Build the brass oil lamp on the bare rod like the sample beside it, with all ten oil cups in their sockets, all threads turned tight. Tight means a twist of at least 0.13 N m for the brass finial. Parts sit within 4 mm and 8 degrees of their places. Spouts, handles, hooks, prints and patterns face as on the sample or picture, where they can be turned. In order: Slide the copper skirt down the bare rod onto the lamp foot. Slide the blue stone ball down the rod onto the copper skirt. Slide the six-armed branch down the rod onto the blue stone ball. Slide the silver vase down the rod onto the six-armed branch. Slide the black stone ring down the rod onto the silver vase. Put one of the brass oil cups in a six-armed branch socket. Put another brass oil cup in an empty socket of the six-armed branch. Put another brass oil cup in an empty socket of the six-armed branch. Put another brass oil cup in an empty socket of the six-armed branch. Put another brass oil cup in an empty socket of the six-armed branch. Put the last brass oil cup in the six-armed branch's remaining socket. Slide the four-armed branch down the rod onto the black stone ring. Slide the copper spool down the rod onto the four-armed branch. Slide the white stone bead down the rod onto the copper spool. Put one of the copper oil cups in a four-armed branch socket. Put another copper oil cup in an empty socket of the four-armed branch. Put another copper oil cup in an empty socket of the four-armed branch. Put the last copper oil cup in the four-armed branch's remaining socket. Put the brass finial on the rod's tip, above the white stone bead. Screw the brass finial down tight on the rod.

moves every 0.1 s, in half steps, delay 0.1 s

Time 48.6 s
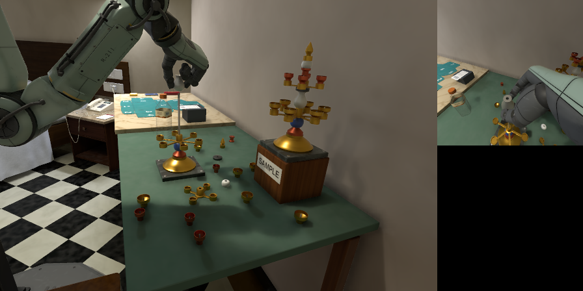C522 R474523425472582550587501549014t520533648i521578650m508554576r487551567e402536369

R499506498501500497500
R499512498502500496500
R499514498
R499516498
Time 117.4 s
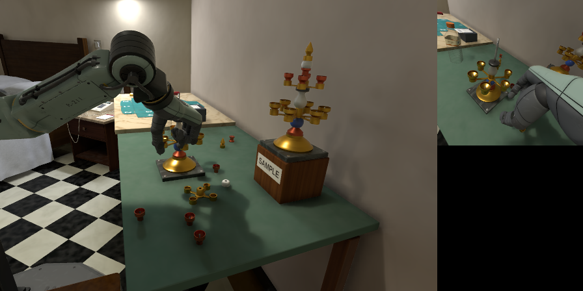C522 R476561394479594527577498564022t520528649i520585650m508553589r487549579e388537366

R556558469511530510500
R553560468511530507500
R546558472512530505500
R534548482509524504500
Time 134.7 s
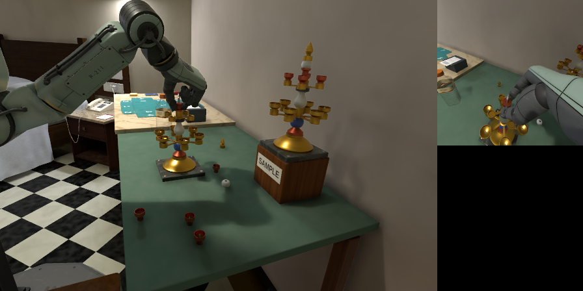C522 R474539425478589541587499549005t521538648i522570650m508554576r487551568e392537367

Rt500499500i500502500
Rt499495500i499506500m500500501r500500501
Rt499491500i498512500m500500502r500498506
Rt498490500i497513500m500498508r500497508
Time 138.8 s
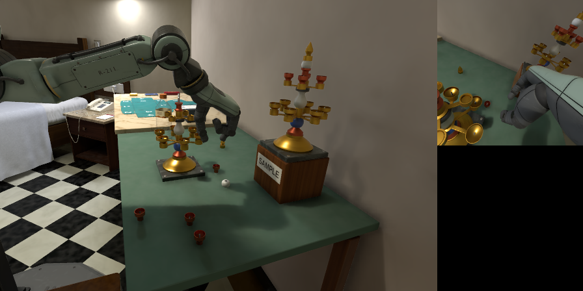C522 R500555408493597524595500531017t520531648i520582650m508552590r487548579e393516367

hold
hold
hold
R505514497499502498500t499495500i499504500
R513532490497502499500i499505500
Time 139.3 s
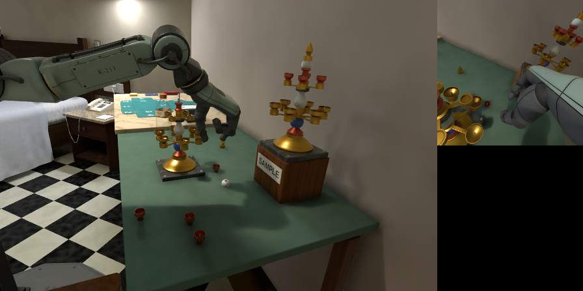C522 R500555408492597524595500531017t520531648i520582650m508552590r487548579e393516367

R521556485495504499500
R528572481493506497500i500502500
R528578481493506497500
R526574482492506498500
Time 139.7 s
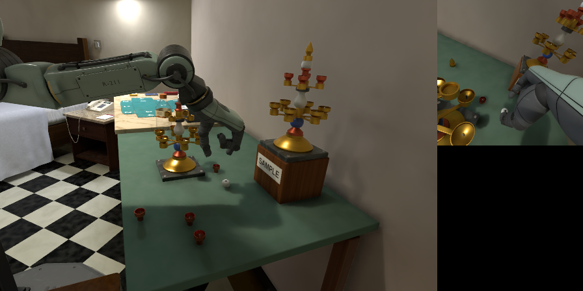C522 R504566404494598521596500528025t519526648i519587650m508552590r487548579e395516368

R516556488495506499500
R507536496496504498500
R502518499
hold
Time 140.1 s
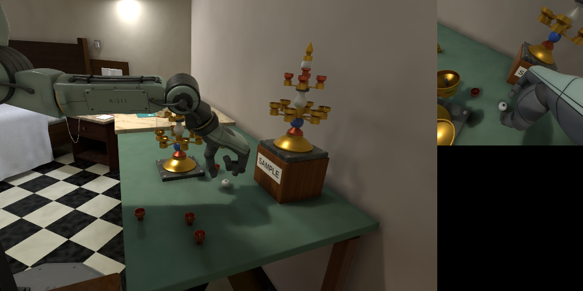C522 R508579402496598517597500525025t519526648i520587650m508552590r487548579e398516368

hold
hold
R505512504t500503500i500497500
R510526508t500504500i500495500
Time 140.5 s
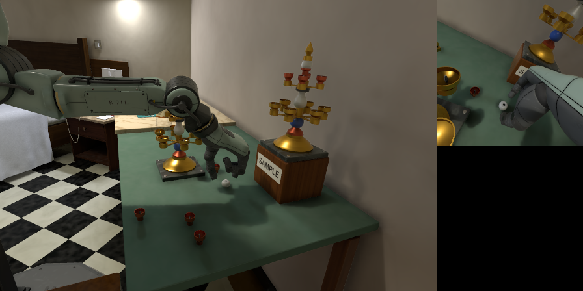C522 R508581402496599517597500524024t519526648i520586650m508552590r487548579e398516368

R509528507t500504500i500495500
R505524504t500503500i500495500
R501516502t500503500i501495500
Rt500503500i501495500
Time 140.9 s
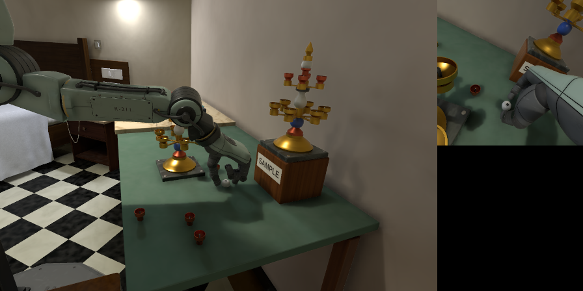C522 R510586403496599517597500525016t519531648i520580650m508552590r487548579e400516369

Rt500503500i501495500
Rt500503500i500495500
Rt500503500i500495500
Rt500504500i500495500
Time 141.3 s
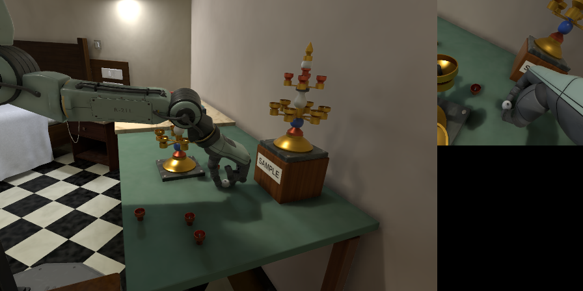C522 R510586403496599517597500524010t520534648i521574650m508552590r487548579e400516368

Rt500501500i500498499
Rt501505499i501494498m500500498r500500499
R498498501t501510498i502490497m500499496r500500496
R498484504t501511497i502490497
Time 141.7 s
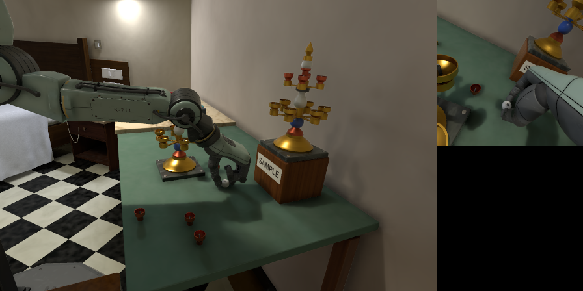C522 R510586403496599517597500524009t519534649i521572650m508552588r487548578e400516368

R494466506t501512497i502489497m500500496r500500496
R483446510t501512497i501489497m500500496r500500497
R473426516m500500496r500500497
R464414521m500500496r500501497
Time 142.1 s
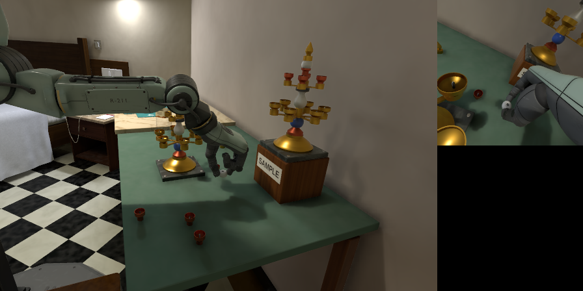C522 R506574406496599517597499524008t519535648i521572650m508552583r487548573e395516368

R459412522
R459412525t502512497m500500496r500501497
R457412526
R454412525m500501497r500501497
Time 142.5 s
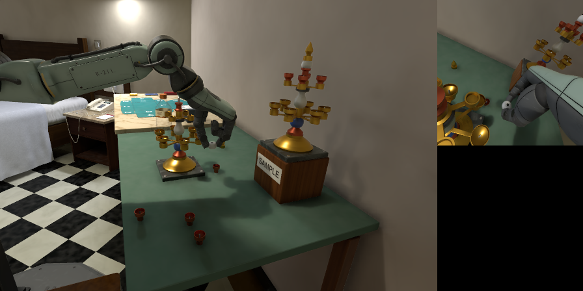C522 R498557410497599517597499524008t519535649i521572650m508552579r487549570e390516367

R454414525
R453414526
R451416527m500501499r500502499
R447420529
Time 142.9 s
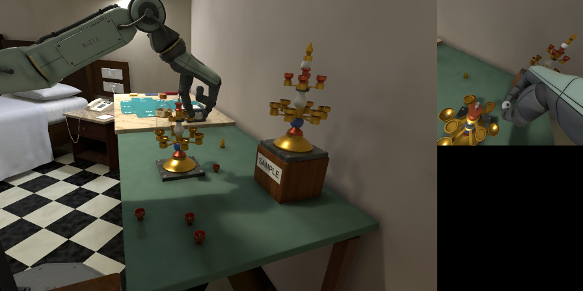C522 R486536416497599517597499524008t519535649i521572650m508554576r487551568e387516366

R448426533
R453442535
R462460534
R474486527
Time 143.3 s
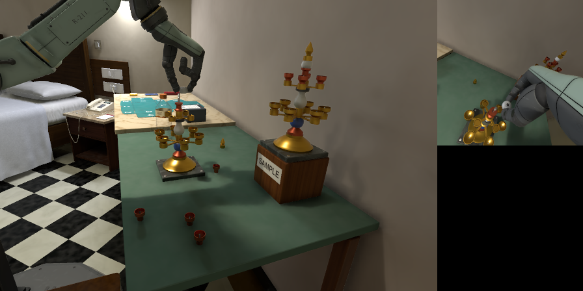C522 R476523423497599516597499524009t519535648i521572650m508554576r487552567e388516367

R485504518
R493506509
hold
hold
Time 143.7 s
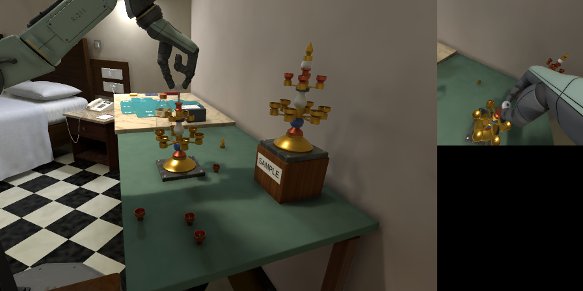C522 R474523426496599517597500524009t519535649i521572650m508554576r487552567e388516367

R503508501501500502500
R503516501502500503500
R502516499
R500514500
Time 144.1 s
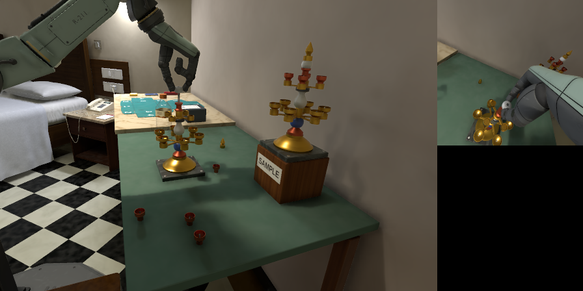C522 R474526426495598517597501524009t519535649i521572650m508554576r487552567e387516366

R498522501
R500530500
R500526500
R500518500
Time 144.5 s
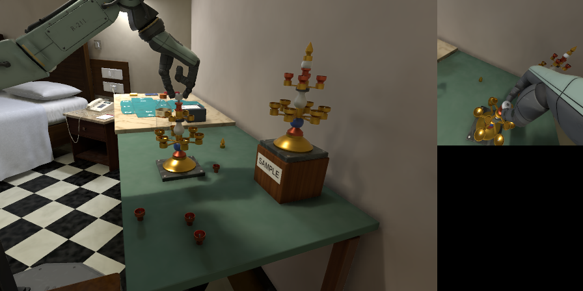C522 R474531426495598517597501524009t519535648i521572650m508554576r487552567e384516365

R500510500
hold
hold
Rt502506499i501495499
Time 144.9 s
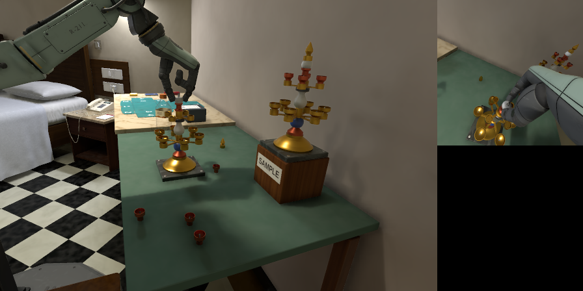C522 R474532426495598517597501524009t519535648i521572650m508554576r487552567e384516364

Rt500499500i500499500
Ri500501500
hold
Rt500499500i500501500
Ri500501500
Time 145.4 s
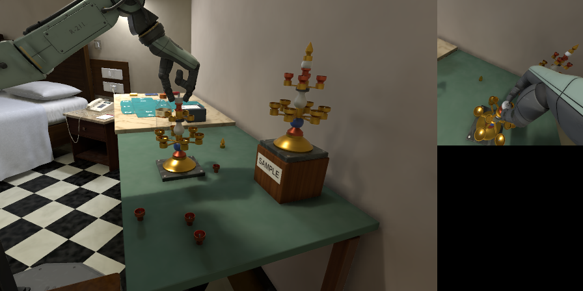C522 R474532426495598517597501524011t519533649i521574650m508554576r487552567e384516364

Rt500495500i499505500m500500501r500500501
Rt500494500i499509499m500501504r500498505
Rt500496500i499507500m500499508r500498506
Rt500499500m500496507r500499506
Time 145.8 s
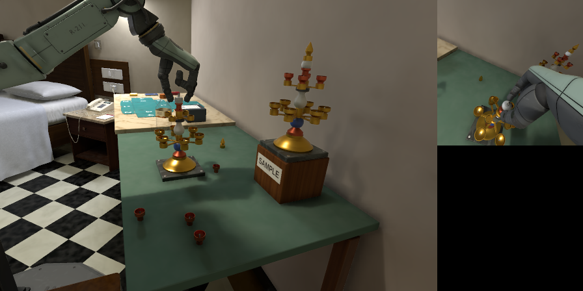C522 R474533426495598517597501524018t519529649i520579650m508554577r487551569e384516364

Rt501502500m499499507r500499506
Rt500502500m499500506r500499506
Rr500498504
Rr500499502
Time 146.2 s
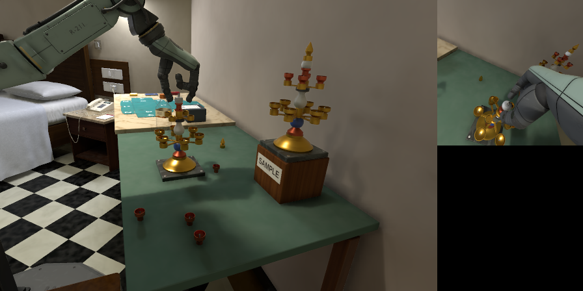C522 R474533426495598517597501524019t519529649i520583651m508552588r487549578e384516364

hold
hold
R502494492t500497500i499502499
R503488482i499503499
R507492465499502498500t500497500r500500501
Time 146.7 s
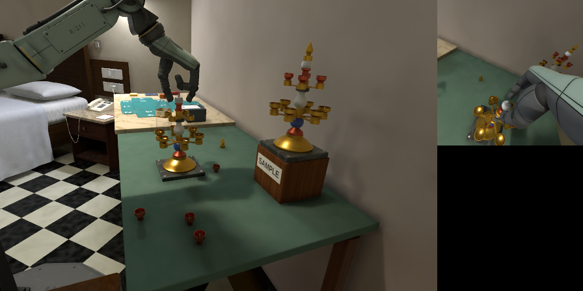C522 R474532424495598517597501524021t519528649i520584650m508552589r487548579e384516364

R512500449497504499500
R516510430497506499500
R521520418497506499500
R527530412496508500500
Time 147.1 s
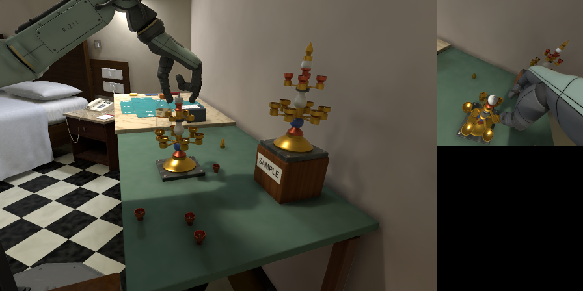C522 R477533412496599516598501521024t519526649i520586650m508552589r487548580e379516364

R532534413495512499500
R535540418495514499500
R535544421493514500500
R533546422492514498500
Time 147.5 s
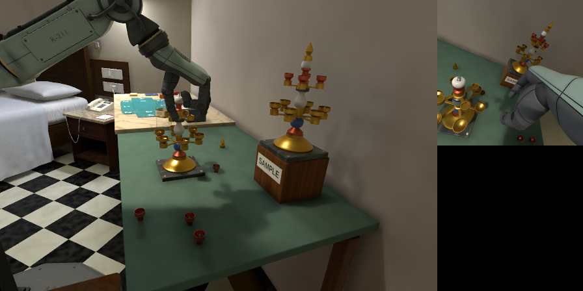C522 R485541393497599514599501513024t519526649i520586650m508552589r487548580e378516365

R528548423492514498500
R521552422492514498500
R517556423492516498500
R511560424492516498500
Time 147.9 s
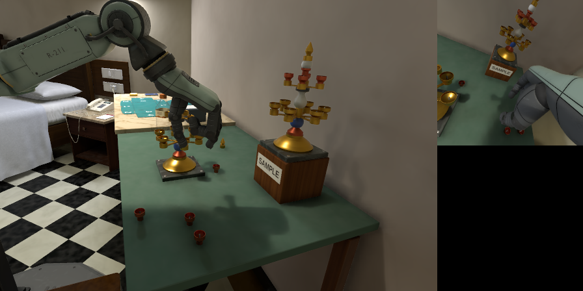C522 R491551375499600510600501502024t519526649i520586650m508552589r487548580e378516367

R506562424493514500500
R504564425493514500500
R504566428493514500500
R503564435491514501500
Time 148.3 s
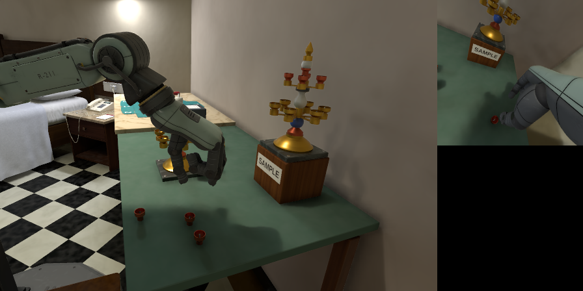C522 R492565358500600506600500491024t519526649i520586650m508552589r487548580e378516368

R502558445491514501500
R502546464493510500500
R500532481495508499500
R500516493
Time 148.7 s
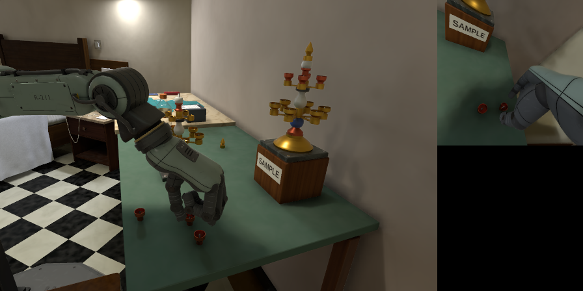C522 R493576348500600502599501484024t519526649i520586650m508552589r487548580e379516369

hold
hold
R505512501t500503500
R510524501t500506500i500496500
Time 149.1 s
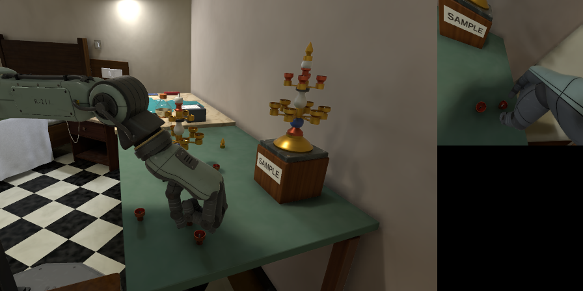C522 R493578347500600500598500482024t519526649i520586650m508552589r487548580e379516369

R508528502
R504526502t500505500
R500516500t500504500i500496500m500500501
Rt500504500
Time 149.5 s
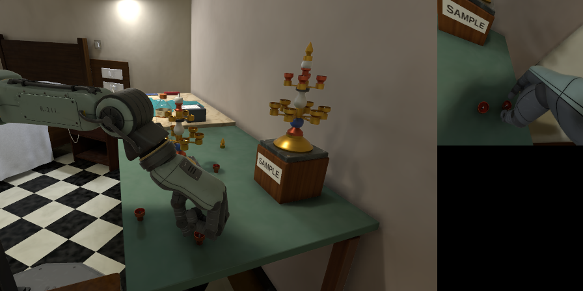C522 R495584348500600500598500482015t519533649i520583650m508552589r487548580e381516368

R500500500t500504500i500496500
Rt500504500i500496500
Rt500504500i500496500
Rt500504500i501496500
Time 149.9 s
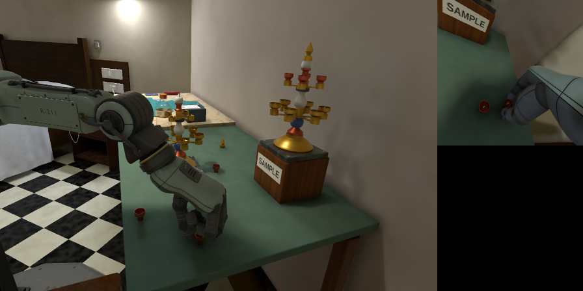C522 R495584348500600500598500482009t519537649i520579650m508552590r487548580e381516368

Rt500500499i500499500
Rt500504499i500496499m500500499r500500499
R500498500t501507498i501492498m500500496r500500496
R501486506t501510497i501491497
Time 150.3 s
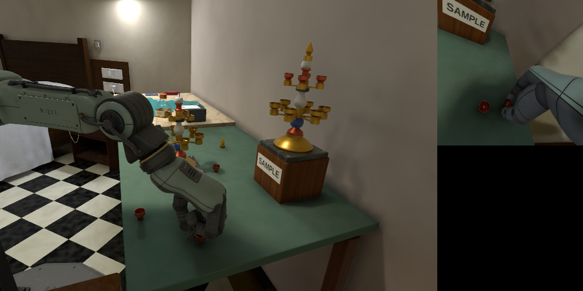C522 R495584348500600500598500482007t519538648i521577650m508552590r487548580e381516368

R500472516m500500496r500500496
R498454536t501510498i501491498m500500496r500500497
R498442555m500500496r500500497
R499438568t501509498m500500496r500500497
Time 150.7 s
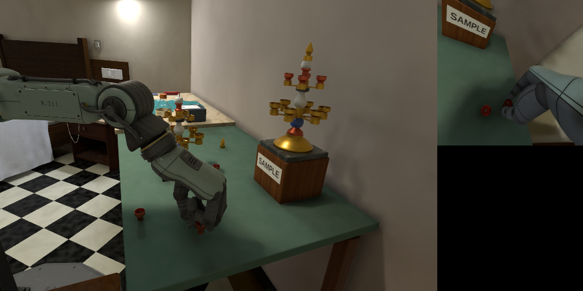C522 R494578352500600500598500482005t520540648i521576650m508552584r487548575e379516368

R497440576m500500496r500501497
R491440580
R487440580m500500497r500501497
R484442579
